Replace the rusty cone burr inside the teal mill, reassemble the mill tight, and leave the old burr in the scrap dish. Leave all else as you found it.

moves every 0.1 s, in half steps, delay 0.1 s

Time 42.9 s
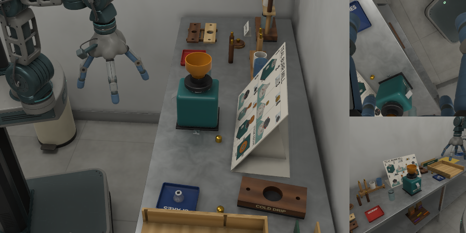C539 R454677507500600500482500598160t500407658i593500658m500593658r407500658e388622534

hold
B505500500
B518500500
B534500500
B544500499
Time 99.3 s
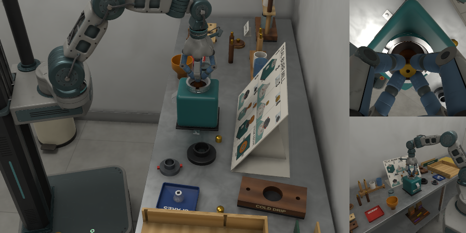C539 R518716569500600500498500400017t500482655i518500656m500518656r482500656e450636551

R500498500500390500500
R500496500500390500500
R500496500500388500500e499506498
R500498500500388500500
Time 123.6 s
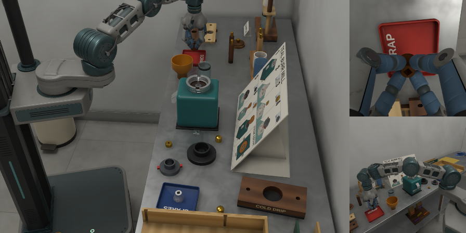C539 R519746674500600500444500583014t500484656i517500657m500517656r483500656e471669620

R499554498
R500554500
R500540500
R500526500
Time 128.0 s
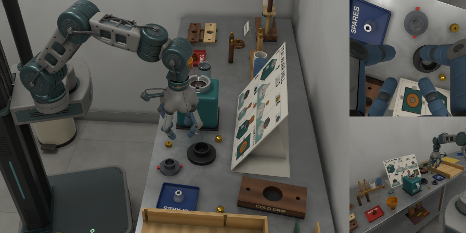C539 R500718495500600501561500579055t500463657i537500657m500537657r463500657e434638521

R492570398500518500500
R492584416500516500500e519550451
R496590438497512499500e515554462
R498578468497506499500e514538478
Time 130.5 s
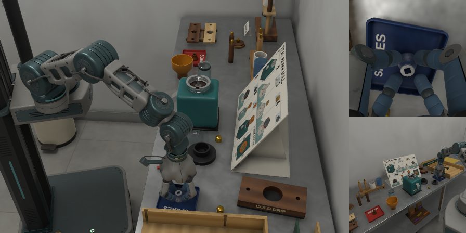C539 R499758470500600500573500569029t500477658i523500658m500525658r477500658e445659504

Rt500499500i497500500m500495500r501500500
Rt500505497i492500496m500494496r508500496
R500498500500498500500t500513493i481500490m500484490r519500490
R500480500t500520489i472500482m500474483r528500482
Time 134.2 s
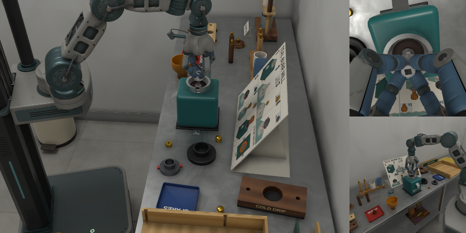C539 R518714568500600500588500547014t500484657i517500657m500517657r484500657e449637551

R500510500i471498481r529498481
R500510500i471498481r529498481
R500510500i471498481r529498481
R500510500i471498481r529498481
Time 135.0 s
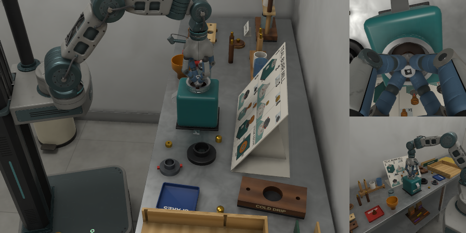C539 R518718568500600500588500547014t500484657i517500657m500517657r484500657e450637551

R500510500i471498481r529498481
R500510500i471498481r529498481
R500510500i471498481r529498481
R500510500i471498481r529498481
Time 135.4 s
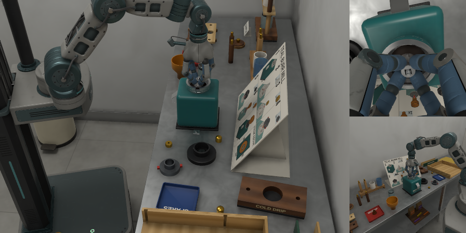C539 R518720568500600500588500547014t500484657i517500657m500517657r484500657e450638551

R500508500i471498481r529498481
Ri471498481r529498481
R500500500i471498481r529498481
Ri471498481r529498481
Ri471498481r529498481
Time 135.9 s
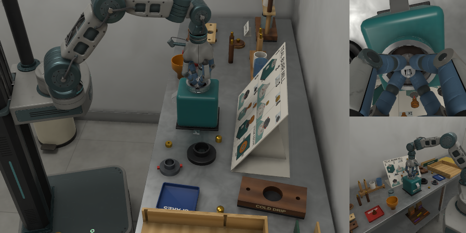C539 R518721568500600500588500547014t500484657i517500657m500517657r484500657e450638551

Ri471498481r529498481
Ri471498481r529498481
Ri471498481r529498481
Rt500516492i474498484m500476486r526498484
Rt500507497i488499494m500489495r512499494
Rt500499500i501500500m500501500r499500500
R500502500500498500500t500497500i503500500m500503500r497500500
R500502500t500496500i504500500m500504500r496500500
R500486500t500487500i513500500m500513500r487500500
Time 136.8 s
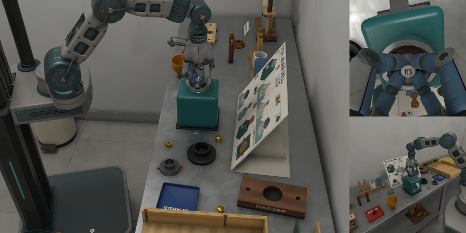C539 R518721568500600500588500548018t500482657i519500658m500520657r481500657e450638551

R500460500t500480500i520500500m500520500r480500500
R496438495500496500500i516500500m500516500r483500500
R490428487500490500500t500491500m500509500r490500500
R474440463500470500500
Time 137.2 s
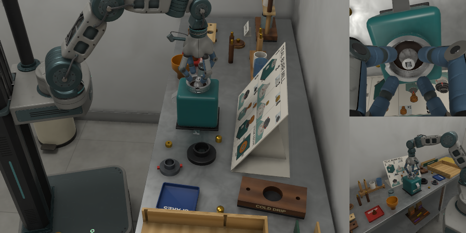C539 R518713568500600500587500549053t500464657i535500658m500536657r465500658e449636551

R454462438500446500500
R437494417501428502500
R431526408501418502500
R435556411500412500500
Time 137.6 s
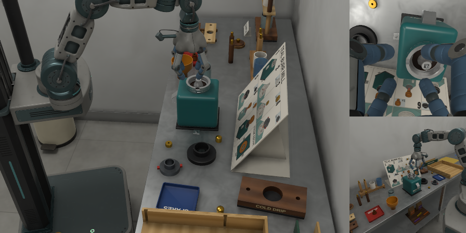C539 R509705556500600500564500577058t500461657i539500657m500539657r461500658e438631544

R438574418500410500500
R448590429498410501500e472512473
R458604442498410501500
R467612458500416500500
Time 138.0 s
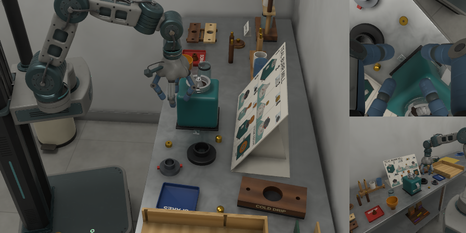C539 R495720538500600500504500600058t500461657i539500657m500539657r461500658e428631537

R478612472500422500500
R488594484499444498500
R495568494499470498500
R497536499499488498500
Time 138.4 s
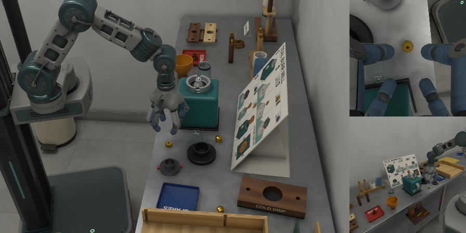C539 R490743532499600500451499587058t500461657i539500657m500539657r461500658e432636534

R500514500
hold
hold
R501518502t500502500i498500500m500498500r503500500
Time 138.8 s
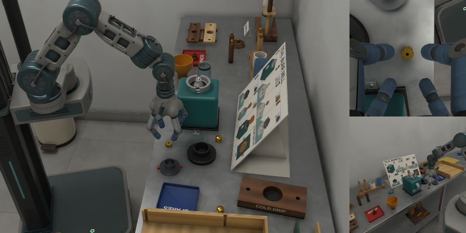C539 R490748531500600500446500584058t500461657i539500657m500539657r461500658e434638534

R501538502t500504500i495500500m500496500r505500500
R502552499t500504500m500496500r505500500e523532498
R502554499t500504500i496500500m500496500r504500500
R500544500i496500499m500496499r504500499
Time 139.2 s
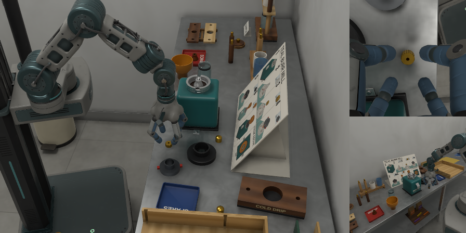C539 R490755531500600500447500585052t500465657i535500657m500536657r465500658e437641533

R501528502t500508497i486500495m500487495r514500495
R500514500t500503500i495500499m500496499r505500499
Rt500507498i489500496m500489497r512500496
Rt500496502i507500503m500505503r493500503
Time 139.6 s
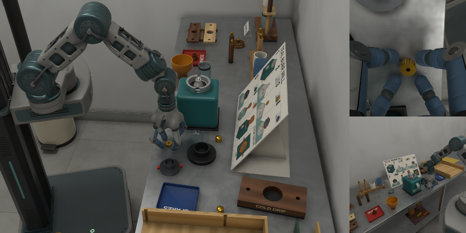C539 R490762532500600500447500585037t500471656i526500655m500527655r474500655e440645533

hold
Rt500502502i500500503m500500503r500500503
Rt500511500i490500501m500490501r510500501
R500500500500498500500t500512500i488500500m500488500r512500500
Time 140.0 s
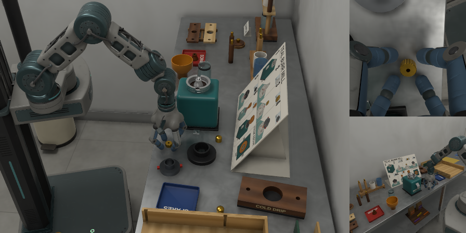C539 R490762531500600500447500585042t500469658i530500657m500530657r470500658e440645533

Rt500504499i497500499m500497499r503500499
Rt500506498i491500496m500491496r510500496
Rt500512494i481500490m500482490r519500490
R500496500500498500500t500518490i472500484m500472484r528500483
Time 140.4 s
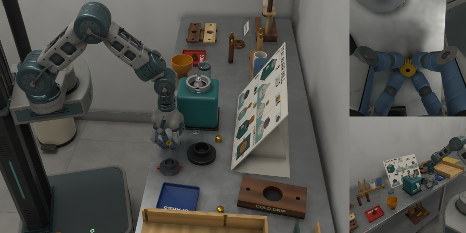C539 R490762531500600500446500584022t500480657i520500657m500520657r480500657e440645533

R500478500t500517490i473500483r527500483
R500454500500498500500t500516491i473500484
R500422500500494500500
R501398502500488500500
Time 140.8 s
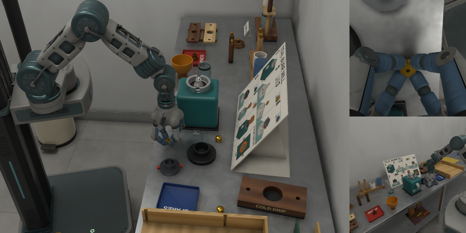C539 R490757531500600500445500583017t500482656i518500656m500518656r482500656e438642533

R503382505501482502500
R506376508501476502500
R510374511498474501500
R512374516498474501500e467476509
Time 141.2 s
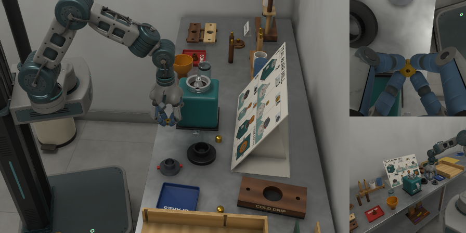C539 R491733532501600500435500576017t500482656i518500656m500518656r482500656e428632534

R518374525501474502500e484486508
R523378531501474502500e498490510
R534390544501474502500
R543408559501474502500
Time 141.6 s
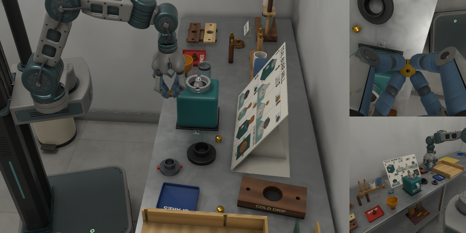C539 R494707537501600500422500562017t500482656i518500656m500518656r482500656e423628536

R555446571498476501500
R562486582498476501500
R564528587500476500500
R564558585500476500500
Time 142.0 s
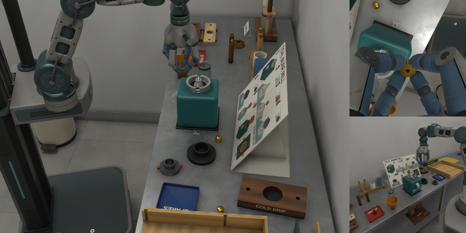C539 R505694551500600500412500547017t500482656i518500656m500518656r482500656e433629542

R552572571500480500500
R541570556502486499500
R524556533
R512538516501498497500
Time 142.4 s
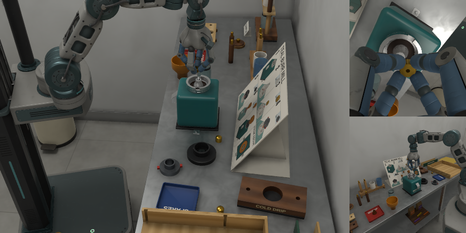C539 R516707566499600500406499534017t500482656i518500656m500518656r482500656e447635550

R503520507
R501506502
R500500500500500500500
hold
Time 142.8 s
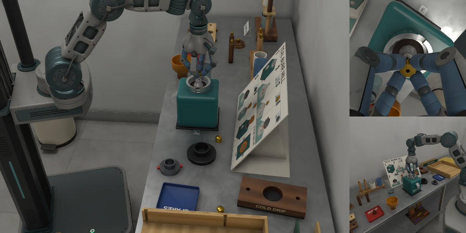C539 R518713569500600500406500533017t500482656i518500656m500518656r482500656e449636551

R500500500
R500504500
R499508498
R498508501
R498508501e499510498
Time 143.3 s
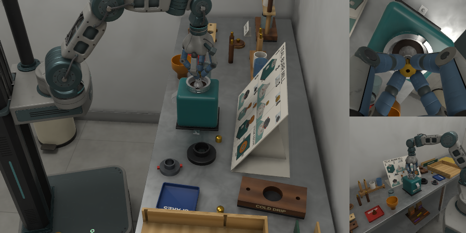C539 R518714569500600500405500533017t500482656i518500656m500518656r482500656e449637551

R500508500
R499508498
R500510500
R500510500
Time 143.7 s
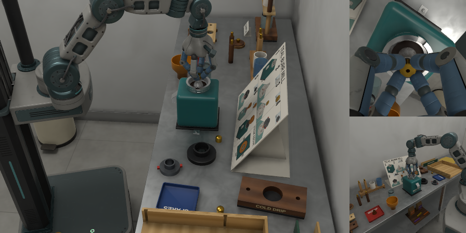C539 R518715569500600500405500533017t500482656i518500656m500518656r482500656e449638551

R500500500
hold
hold
hold
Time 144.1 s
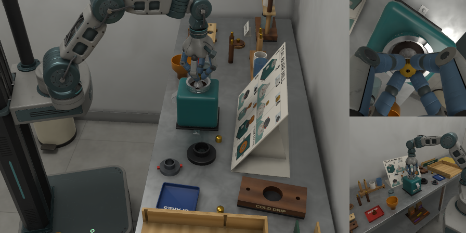C539 R518716569500600500405500533017t500482656i518500656m500518656r482500656e449638551

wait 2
R500500500500508500500
R500500500500544500500
R500500500500582500500
R500500500500600500500
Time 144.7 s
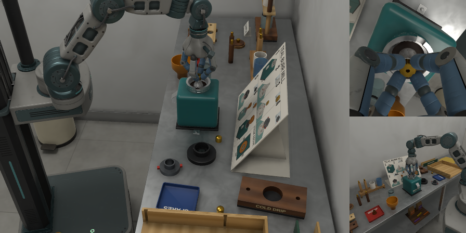C539 R518716569500600500411500545017t500482656i518500656m500518656r482500656e449638551

R500500500500604500500
R500500500500604500500t500515492i473500483m500474484e500502500
R500500500500604500500
R502500499500606500500
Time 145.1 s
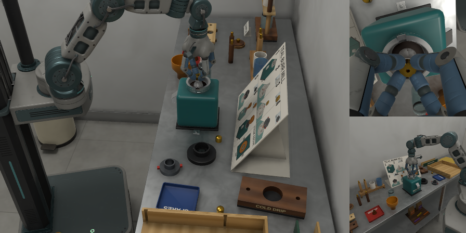C539 R518716569500600500466500594017t500482656i518500656m500518656r482500656e449637551

R502500499500606500500
R502500499500604500500
R502500499500604500500e502506499
R502500499500606500500
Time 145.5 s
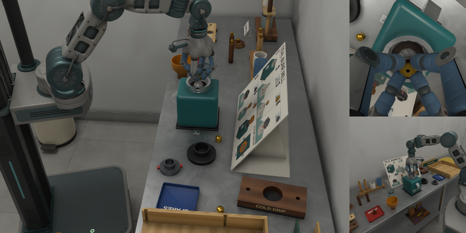C539 R518716569500600500542500591017t500482656i518500656m500518656r482500656e449636551

R502500499500606500500
R502502499500604500500
R501500497500604500500
R501500497500606500500
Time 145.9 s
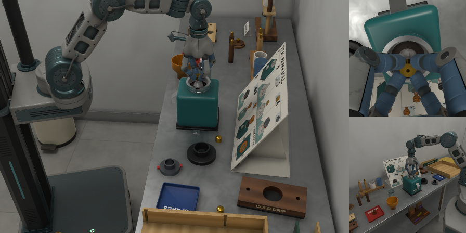C539 R518716568500600500594500535017t500482656i518500656m500518656r482500656e450636551

R501502497500606500500
R501500497502604499500
R501500497500604500500e497502497
R501500497500606500500
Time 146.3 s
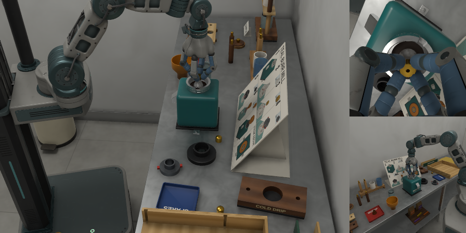C539 R518716568500600500591500460017t500482656i518500656m500518656r482500656e450635551

R499500498500606500500
R499502498500606500500
R499500498500606500500
R499500498500604500500e499500498
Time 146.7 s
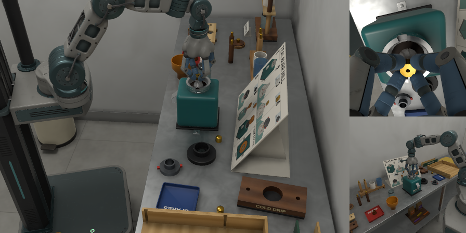C539 R518716568500600500536500407017t500482656i518500656m500518656r482500656e450635552

R499500498500604500500
R499500498500606500500
R499502498500606500500
R499500498500604500500
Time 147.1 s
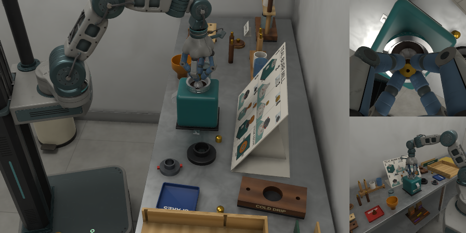C539 R518716569500600500460500408017t500482656i518500656m500518656r482500656e450634552

R500500500500598500500e500502500
R500500500500562500500
R499500498500522500500
hold
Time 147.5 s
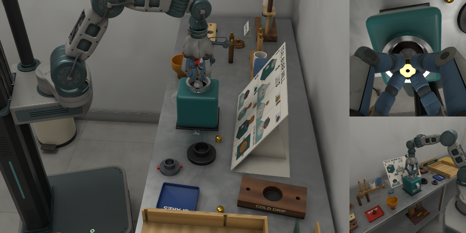C539 R518716569500600500413500451017t500482656i518500656m500518656r482500656e450634552

hold
Rt500508497i485500493m500486493r514500493
R500500500t500501500i501500500m500501500r501500500
Rt500498500i502500500m500502500r498500500
R500502500500490500500t500496500i504500500m500504500r496500500
R500502500500452500500t500492500i507500500m500507500r492500500
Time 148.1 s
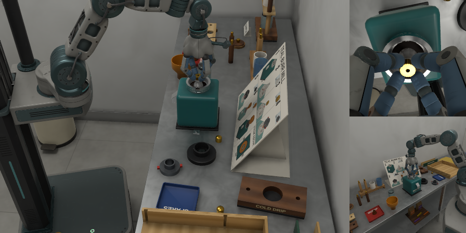C539 R518716569500600500412500452021t500480656i520500657m500520656r480500657e450634552

R500500500500412500500t500491500i508500500m500508500r491500500
R500498500500394500500t500495501i506500501m500506501r494500501
R500500500500390500500t500498501
R500500500500388500500e498508496
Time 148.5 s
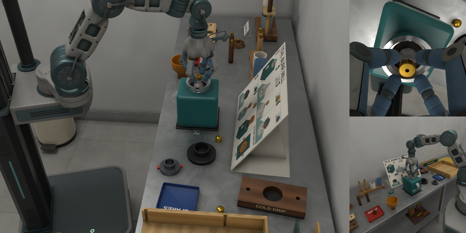C539 R518716568500600500458500409037t500471657i528500657m500528657r472500657e450634552

R500500500500388500500
R500500500500390500500
R501500502500390500500
R500500500500388500500
